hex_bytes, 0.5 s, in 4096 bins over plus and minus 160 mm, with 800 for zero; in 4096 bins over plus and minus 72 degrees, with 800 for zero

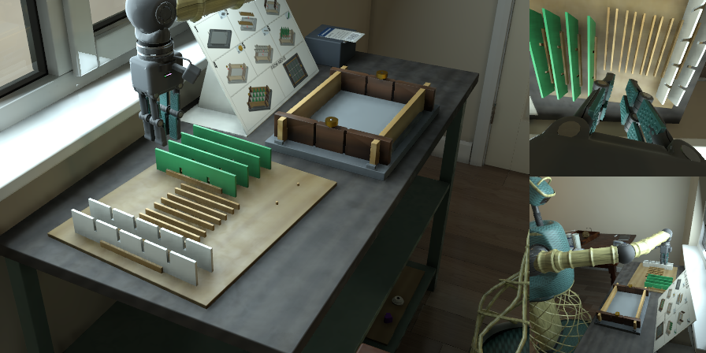R -189 599 1149, 0 100 0, -67 0 -74, 22. Camera 754, 0 52 85, 100 0 0

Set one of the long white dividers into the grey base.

9E4ACC802800800787CE4
